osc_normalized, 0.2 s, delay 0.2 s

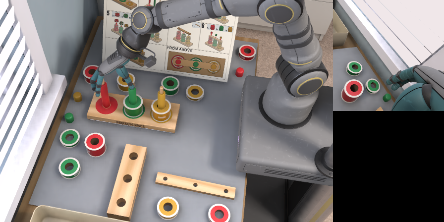R 526 77 964, -9 15 -98, 94 34 -3, 79, tips 12 -7 104, 20 85 106, 5 85 105. Base. Camera 296 720 1848, 8 -56 -83, -99 -16 2

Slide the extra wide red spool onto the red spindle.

[0.085, 0.144, -0.207, -0.319, -0.081, -0.060, -0.95, 0.000, 0.000, 0.000, 0.000, 0.000, 0.000, 0.000, 0.000, 0.000, 0.000, 0.000, 0.000]
